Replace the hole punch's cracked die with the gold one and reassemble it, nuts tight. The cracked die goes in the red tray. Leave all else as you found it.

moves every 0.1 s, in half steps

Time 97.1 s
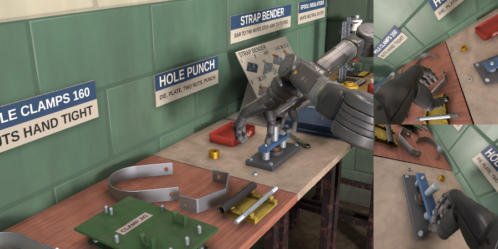C519 R575633609500600500400500495007t518531606i518562608m507543569r491540561l479540555e660563658 L544608541500600500593500462046t515484625i521423626m504422625r487422622l473420609e582567453

R504498498500598500500t499495500i499505500m500500502r500500502l500500502
R504496498500610500500t499497500m500500504r500500503l501499502
R504496498502616501500t500499500m500500504r499501503l501499503e422472425
R504498498503620499500t500501500m500500503r500500502l500500502
R504498498501620498500r500500502l500500502
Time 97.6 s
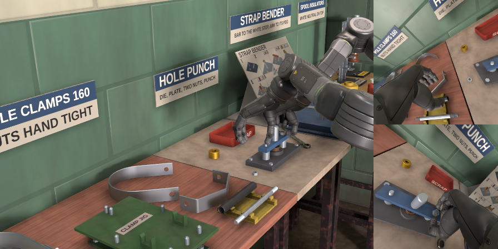C519 R576633608499600499429500570013t517526606i517566608m507543573r490540564l479539558e644557643 L544608541500600500593500462046t515484625i521423626m504422625r487422622l473420609e582567453

R504498498501620498500e426502416
R504498498501620498500m500501501l500500501
R505498496501606498500t500505500i501495500
R505500496500578500500
R504500501500544500500i500495500
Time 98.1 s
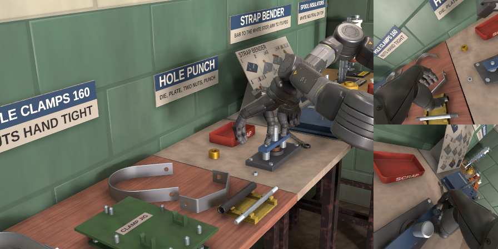C519 R576633607500600500524500597008t517530607i518563608m507544574r490540566l479539559e630560627 L544609540500600500593500462046t515484625i521423626m504422625r487422622l473420609e582567453

R504500501500518500500t500502500i500499500
hold
R503498499t500498499i500498499
Rt500502498i501493497m500500498r500500499l500500499
Rt501507496i502490495m500500497r500500497l501500497
